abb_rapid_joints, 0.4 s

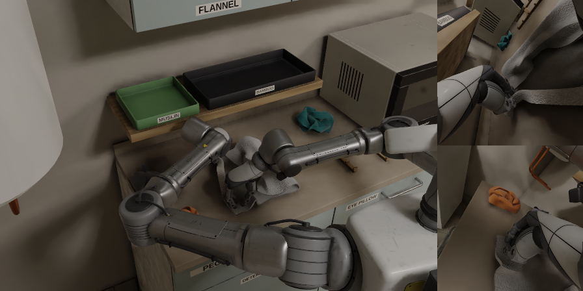R joints 80 15 -77 95 70 -49 15, 535 241 17, 0 2 -100, 11 99 2, 8, tips 17 40 133, 24 63 134, 6 63 134, -11 63 131. L joints 54 63 -53 103 69 -47 -15, 735 268 54, 35 11 -93, -48 87 -8, 1, tips 17 -44 134, 25 -61 135, 6 -62 136, -11 -55 132. Torso joints 661. Base. Camera -419 521 996, 78 -18 -61, -23 -97 -1
T_ROB_R: MoveAbsJ [79.9,15.3,-77.3,95.5,69.9,-49.3,15.0], vmax, fine, tool0;
T_ROB_R: g_MoveTo 7.5;
T_ROB_R: Set_thumb [16.8,39.5,132.8];
T_ROB_R: Set_index [24.0,63.4,134.0];
T_ROB_R: Set_middle [6.2,63.1,134.2];
T_ROB_R: Set_ring [-11.0,63.2,131.3];
T_ROB_L: MoveAbsJ [54.2,63.1,-52.8,103.0,69.4,-46.6,-15.4], vmax, fine, tool0;
T_ROB_L: g_MoveTo 1.2;
T_ROB_L: Set_thumb [17.5,-43.9,133.6];
T_ROB_L: Set_index [25.1,-60.9,135.3];
T_ROB_L: Set_middle [6.4,-61.6,135.9];
T_ROB_L: Set_ring [-11.4,-55.3,131.9];
Set_torso [661.4];
Set_base [0.0,0.0,0.0];

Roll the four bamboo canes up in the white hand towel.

T_ROB_R: MoveAbsJ [79.9,14.9,-77.4,94.7,70.2,-49.3,14.7], vmax, fine, tool0;
T_ROB_R: g_MoveTo 41.4;
T_ROB_R: Set_thumb [13.2,18.1,133.5];
T_ROB_R: Set_index [24.1,79.5,135.0];
T_ROB_R: Set_middle [6.8,79.5,135.8];
T_ROB_R: Set_ring [-11.0,73.4,131.3];
T_ROB_L: MoveAbsJ [54.2,63.1,-52.8,103.0,69.5,-46.6,-15.5], vmax, fine, tool0;
T_ROB_L: g_MoveTo 0.0;
T_ROB_L: Set_thumb [18.5,-59.6,127.2];
T_ROB_L: Set_index [23.0,-50.9,131.4];
T_ROB_L: Set_middle [6.0,-55.3,133.2];
T_ROB_L: Set_ring [-11.4,-54.9,131.7];
